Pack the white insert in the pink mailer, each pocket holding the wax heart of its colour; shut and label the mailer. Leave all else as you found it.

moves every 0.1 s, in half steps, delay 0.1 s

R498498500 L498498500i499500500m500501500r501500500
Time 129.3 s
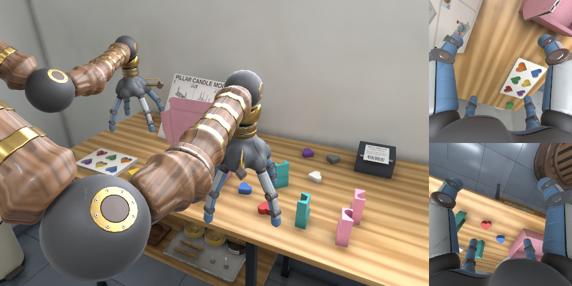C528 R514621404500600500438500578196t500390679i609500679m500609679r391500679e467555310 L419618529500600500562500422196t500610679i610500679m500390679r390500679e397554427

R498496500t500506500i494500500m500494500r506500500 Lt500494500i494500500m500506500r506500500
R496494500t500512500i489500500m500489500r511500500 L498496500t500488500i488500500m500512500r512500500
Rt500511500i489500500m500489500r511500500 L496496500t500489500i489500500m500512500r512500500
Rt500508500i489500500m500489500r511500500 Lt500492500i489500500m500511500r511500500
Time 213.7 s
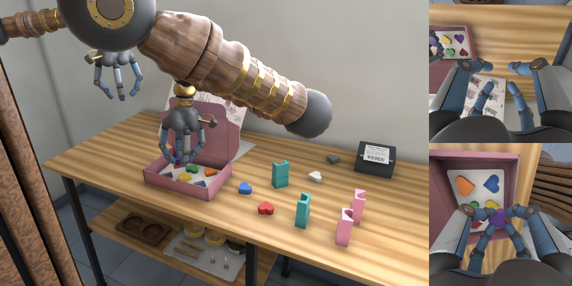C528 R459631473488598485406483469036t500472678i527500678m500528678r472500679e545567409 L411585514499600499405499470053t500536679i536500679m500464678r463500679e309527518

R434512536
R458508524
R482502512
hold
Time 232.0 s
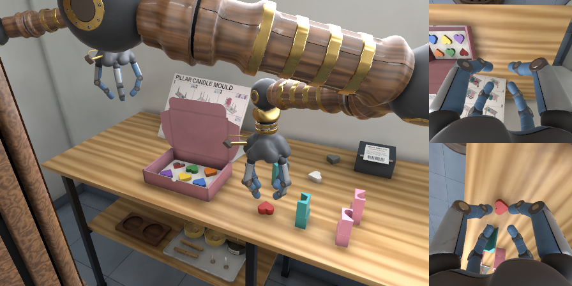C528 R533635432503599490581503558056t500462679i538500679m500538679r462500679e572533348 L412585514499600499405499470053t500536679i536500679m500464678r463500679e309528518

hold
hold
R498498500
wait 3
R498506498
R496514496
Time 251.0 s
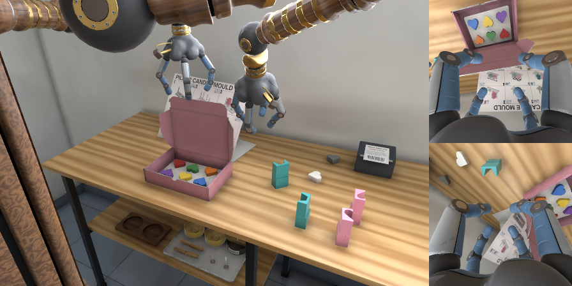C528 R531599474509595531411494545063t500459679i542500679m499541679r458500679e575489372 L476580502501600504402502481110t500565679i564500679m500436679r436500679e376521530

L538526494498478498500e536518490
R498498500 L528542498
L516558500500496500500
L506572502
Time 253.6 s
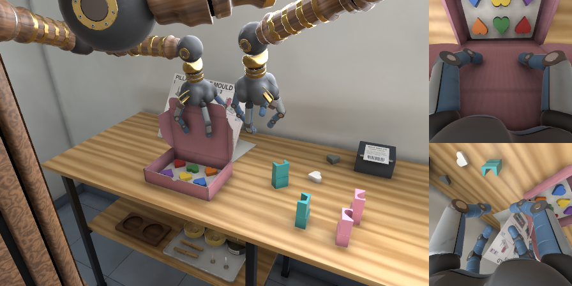C528 R531599474509595531411494545063t500459679i542500679m500541679r458500679e575489372 L485614504510598519405515472111t500566679i565501679m500436679r436500679e379538525

L494504494520500488500
L492508494518500490500t500498500e500500500
L490512490514500492500i499498501
L490520488512500494500t500498499
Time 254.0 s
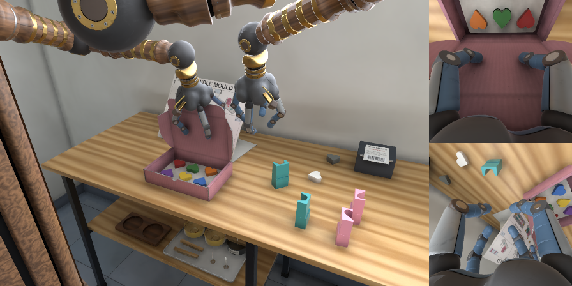C528 R531599474509595531411494545063t500459679i542500679m500541679r458500679e575489372 L484614502517594531407525475111t500566679i565501679m500436679r436500679e378538525

L488528486t500498499
L488534486
L490540490t500501500i500501499
L490546490508500498500
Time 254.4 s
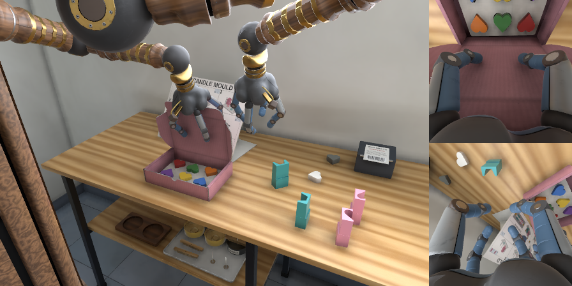C528 R531599474510594531411494545063t500459679i542500679m499541679r458500679e575489372 L482615499518593532407527475109t500564678i564499679m500436679r436500679e378541524

L490542490
L488528486
L486524484506500498500
L488524484508500496500e504512494
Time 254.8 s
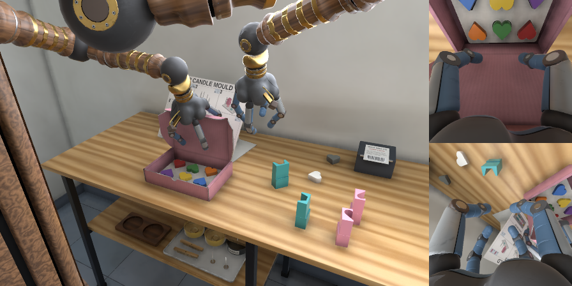C528 R531599474509595531411494545063t500459679i542500679m499541679r458500679e575489372 L480623496519592535407528476110t500565678i564500679m500436679r436500679e378545523

L488524484508500496500e504512494
L490524486510500494500e504514494
L490526488512500494500
L490528490514498494500
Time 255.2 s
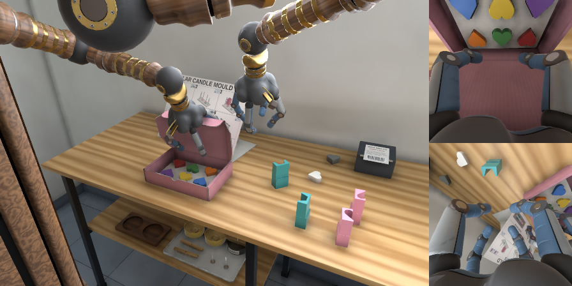C528 R531599474510594531411494545063t500459679i542500679m500541679r458500679e575489372 L479626493522589541408533478110t500565678i564500678m500435679r435500679e379547522

L490530490516498492500
L492526492516500490500m501500500r500499499
L494516496510500494500
L494508498502500500500
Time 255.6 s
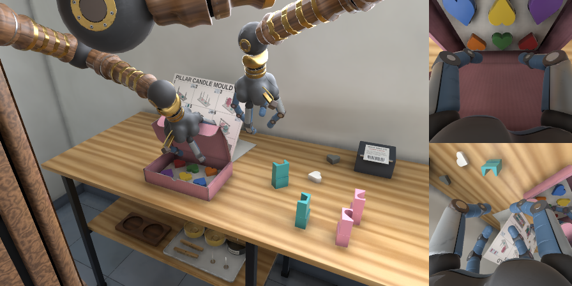C528 R531599474509595531411494545063t500459679i542500679m500541679r458500679e575489372 L478628491527582550410541482110t500565678i565500678m500435679r436500678e380550520

L496492502492500506500
L500478506484498510500
L502462508478498512500e492472514
L502450508476500512500e492464516
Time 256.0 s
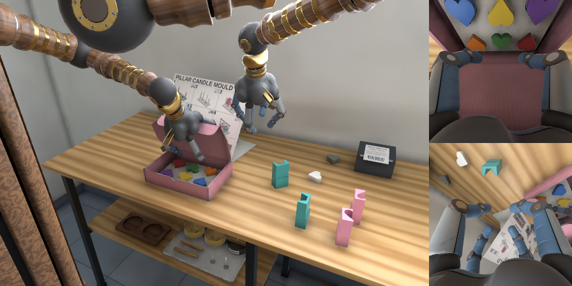C528 R531599474509595531411494545063t500459679i542500679m499541679r458500679e575489372 L478626491522588543408534478110t500565678i565500678m501435679r435499678e379547522

L502446508482500510500
L500452506486500506500
L500462504492500504500
L498474502496500502500
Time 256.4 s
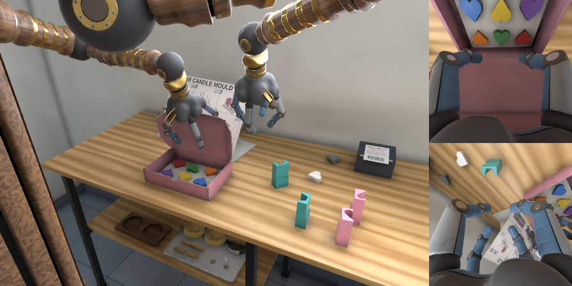C528 R531599474509595531411494545063t500459679i542500679m499541679r458500679e575489372 L478614492516594531407525474110t500565678i565500678m501435679r435499678e378542524

hold
L498496500
hold
hold
R488498504 L496488494
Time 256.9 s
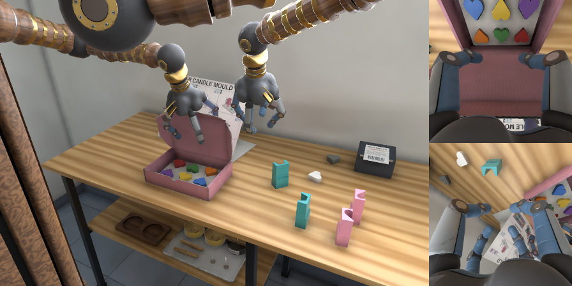C528 R531599474509595531411494545063t500459679i542500679m500541679r458500679e575489372 L478613492516594530406524474110t500565678i565500678m501435679r435499678e378541524

R476498510 L492474490
R468500514502500500500 L488456486e506476506
R466500516 L484440482e508468508
R468500514 L474426480500502502500e500466510
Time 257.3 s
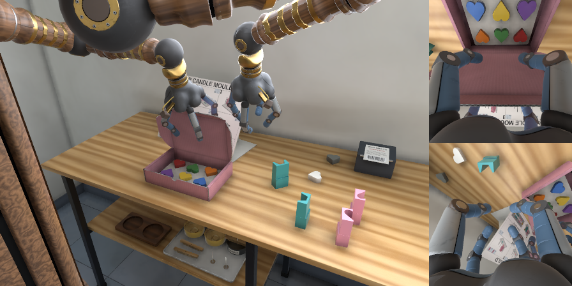C528 R525599477509594532411494545063t500459679i542500679m499541679r458500679e575491377 L477604490516594530407525474110t500565678i565500678m501435679r435499678e378536526

R474500510 L458426484502506502500t500498500i498500500m499503500r502501500e484462514
R484500506 L440436500502514504500t500492500i492500500m499508500r508501500
L424448513502522506500t500489500i488500500m500512500r511500500
R496498500 L410462533504532510500t500489500i488500500m500512500r511500500
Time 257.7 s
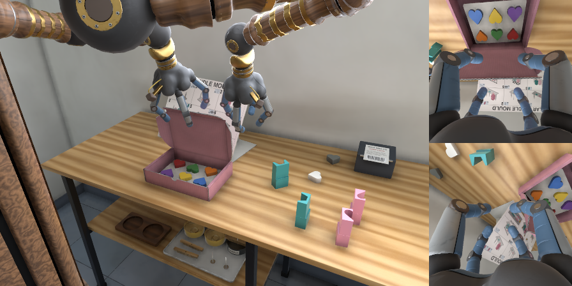C528 R522600479509594532411494545063t500459679i542500679m500541679r458500679e574492380 L465590489517594530404522484096t500558678i558500679m500442679r442500678e369528529

L406476549506542512500t500489500i488500500m500512500r511500500e380448513
L414488565506548512500t500489500i489500500m500512500r511500500e366448505
L427498575506552512500t500497500i498500500m500501500r503500500e370450495
L445516584506550512500t500495498i491500497m500509497r508500498e390458489
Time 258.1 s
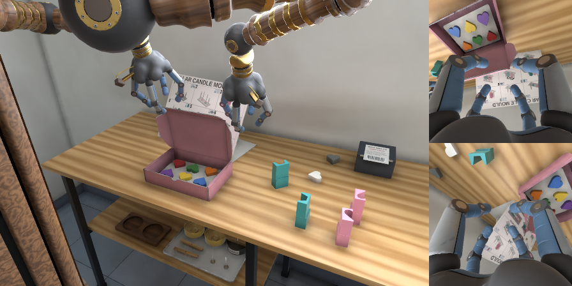C528 R522600479509594532411494545063t500459679i542500679m500541679r458500679e574492380 L449587500519594528402515515072t500546678i546500679m500454679r453500678e341517530

L461532584508546512500t500499500i498500500m500503500r501500500e416474487
L479544574506536508500t500497501i497500501m500504501r503500501e450494488
L492546556504524506500r502500501
L496540536502512504500t500497499i495500499m500506498r505500499
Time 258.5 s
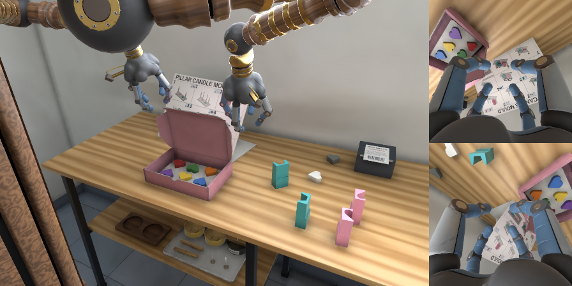C528 R522600479509594532411494545063t500459679i542500679m500541679r458500679e574492380 L442596518520595526412506546066t500543679i543500679m500458679r456500679e328514528

L498528518502506500500t500488496i482500494m500518493r517500494
L500512506t500499500i500500501m500499500r501500500
L498502498t500503502i505500502r496500502
hold
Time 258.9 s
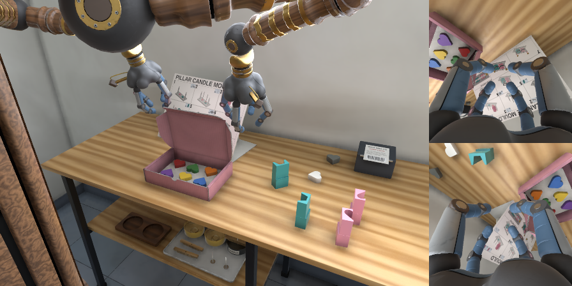C528 R522600479509594532411494545063t500459679i542500679m500541679r458500679e574492380 L442600521521594526413506549053t500538677i535500677m500465677r464500677e327516527

hold
hold
R496504502 L502504500
R494510504 L506508498
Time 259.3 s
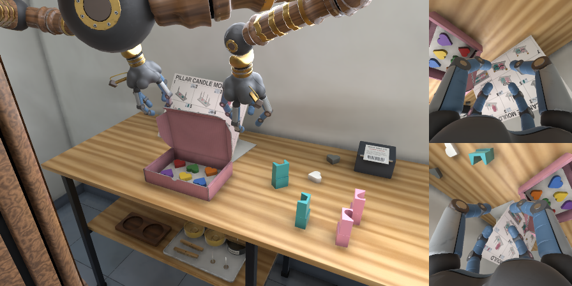C528 R522600479509594532411494545063t500459679i542500679m499541679r458500679e574493381 L442600521521594526413506549063t500541679i541500679m500459679r459500679e327516527

R490516508 L512516498
R486520510 L516520496500498502500
R482522510498498498500 L518520492
R480518508 L518516486
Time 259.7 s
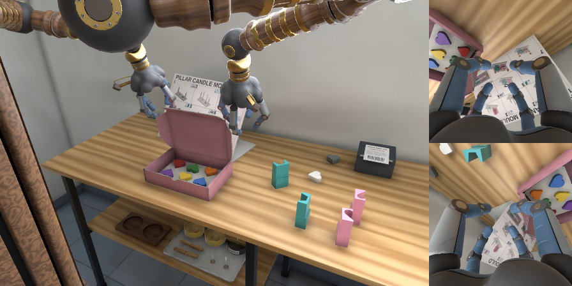C528 R519604481509594531411494544063t500459679i542500679m499541679r458500679e574497385 L445604520520595526412505548063t500541679i541500679m500459679r459500679e332519528

R476510502e496508526 L516510482
R472504498 L512504478
R472502498 L512502476
R472502500i500502500 L516502476i500498500
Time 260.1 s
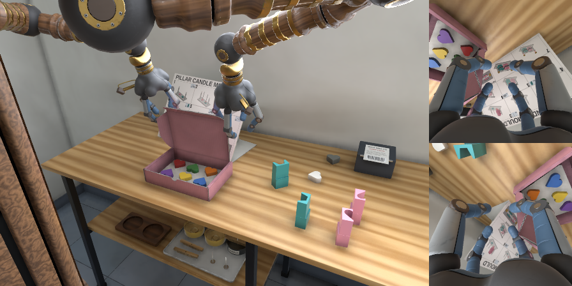C528 R514606482510595531410495544063t500459679i541498679m499541679r458500679e573498390 L449606516520595526413505548063t500541679i541502679m500459679r459500679e337522529

R472502500 L514502478
R476502496502502500500 L508504478502500498500i500497500
R478504488i501503499 L502506476
R480506480504500498500 L494506474504500498500i500496500e508506500
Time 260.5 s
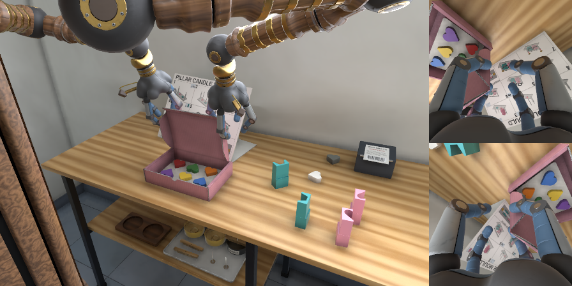C528 R509607481510594532411494544063t500459679i541498679m499541679r458500679e572501392 L451607512520594526413505549063t500542679i542502679m500459679r459500679e340524529

R482508476506500498500i501504500 L488508474504498496500e502506498
R484510474506500498500 L486510472504498496500i500496500
R484510474504500498500i501504501 L486510474504500498500
R486510478504502498500 L488508478504500498500
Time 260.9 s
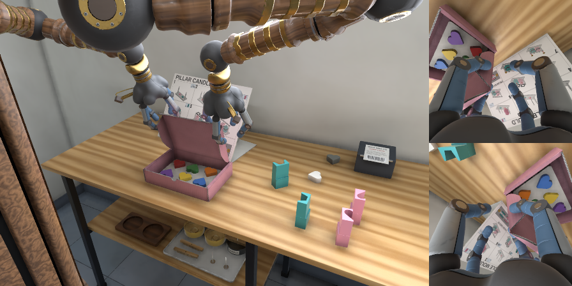C528 R506609475511593536410494544063t500459679i541499678m499541679r458500679e573505390 L448609506522593530413505549063t500542679i541500679m500459679r459500679e340526529

R490506486i502504501 L492506484
R494504490502500498500 L494506488502498498500
R496502494 L496502494
Li502496500
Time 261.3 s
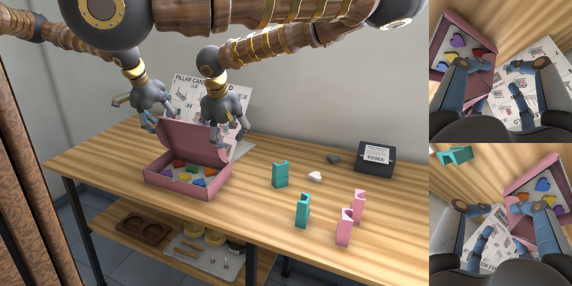C528 R505610474512592537410495543063t500459679i541500679m499541679r458500679e573507389 L447610504523592531413506549063t500542679i541500679m500459679r459500679e339527528

L500498498500500500500
L500498498
Ri503503501
R496500498
R494502496502502500500 L496502494
R492504492 L494504490502500498500i502497501
